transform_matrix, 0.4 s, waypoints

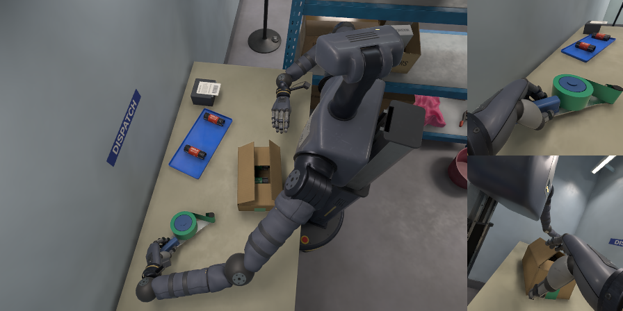R 206 -114 148, -33 69 -64, 1 68 73, 96, tips 15 -12 123, 21 106 124, 4 106 126, -13 106 122, -28 105 102. L 475 513 62, -24 -45 -86, -89 46 1, 15, tips 18 -33 123, 20 -64 126, 3 -61 125, -12 -56 121, -27 -58 109. Base. Camera 132 497 1164, 21 -36 -91, -92 -38 -7
right matrix: -0.943 0.006 -0.332 0.206 -0.239 0.681 0.692 -0.114 0.231 0.732 -0.641 0.148; gripper: 0.096; thumb: 0.015 -0.012 0.123; index: 0.021 0.106 0.124; middle: 0.004 0.106 0.126; ring: -0.013 0.106 0.122; little: -0.028 0.105 0.102
left matrix: -0.392 -0.889 -0.238 0.475 -0.765 0.458 -0.453 0.513 0.511 0.005 -0.859 0.062; gripper: 0.015; thumb: 0.018 -0.033 0.123; index: 0.020 -0.064 0.126; middle: 0.003 -0.061 0.125; ring: -0.012 -0.056 0.121; little: -0.027 -0.058 0.109
base: 0.000 0.000 0.000

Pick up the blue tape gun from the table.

right matrix: -0.943 0.006 -0.332 0.206 -0.239 0.681 0.692 -0.114 0.230 0.732 -0.641 0.148; index: 0.021 0.105 0.124; little: -0.028 0.104 0.102
left matrix: -0.397 -0.887 -0.235 0.478 -0.762 0.461 -0.455 0.504 0.512 -0.002 -0.859 0.150; gripper: 0.000; thumb: 0.018 -0.065 0.108; index: 0.020 -0.041 0.116; middle: 0.004 -0.049 0.120; ring: -0.012 -0.054 0.120; little: -0.027 -0.058 0.108
base: 0.000 0.000 -0.001
